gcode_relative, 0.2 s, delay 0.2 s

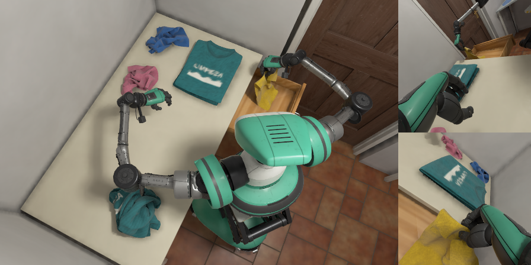R 500 -320 887, -1 1 -100, 77 64 0, 0, tips 16 43 124, 22 56 125, 3 52 125, -12 47 122, -27 49 109. L 503 240 950, 2 -25 -97, -8 97 -25, 30, tips 15 -24 124, 21 -70 125, 4 -69 125, -12 -70 122, -28 -72 109. Base. Camera -109 344 2187, 32 -15 -93, -39 -92 2

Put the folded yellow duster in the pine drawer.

T1 G91 G1 X3.8 Y3.6 Z-19.0 A0.2 B-0.2 C0.5 S0.0
T2 G91 G1 X0.0 Y0.0 Z0.0 A0.0 B0.0 C0.0 S31.0
